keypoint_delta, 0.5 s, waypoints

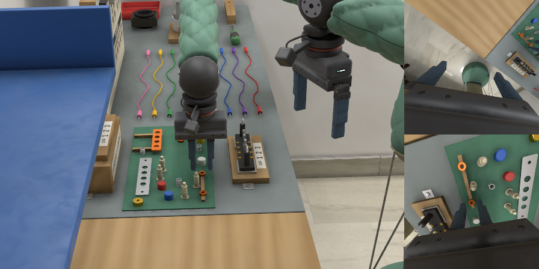R -19 754 1288, 0 100 0, -100 0 -2, 26. L 189 525 1051, 0 100 0, -41 0 91, 110. Camera 790, -1 47 88, 100 2 0

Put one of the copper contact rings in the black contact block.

R500516500500501499500501500 L500500500500500500500500500
